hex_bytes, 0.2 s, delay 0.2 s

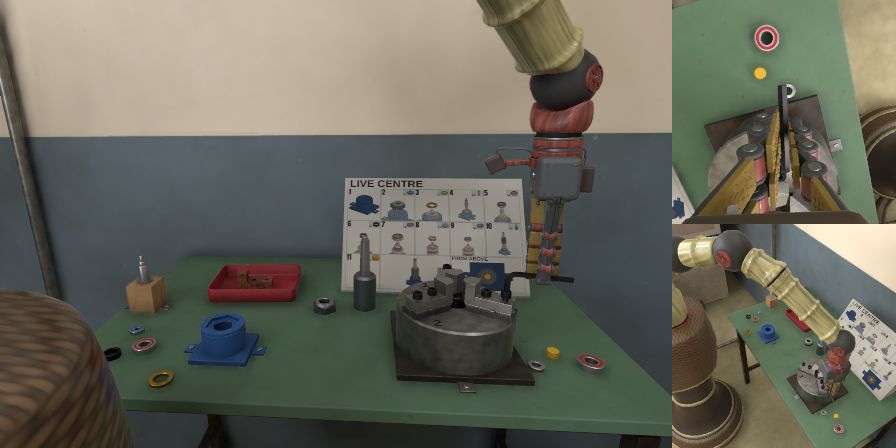R 316 244 573, 3 100 1, -31 2 -95, 6. Base. Camera 1168, 0 28 96, 100 1 0

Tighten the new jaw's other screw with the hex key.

80D7FE80C800800800FFF800800800
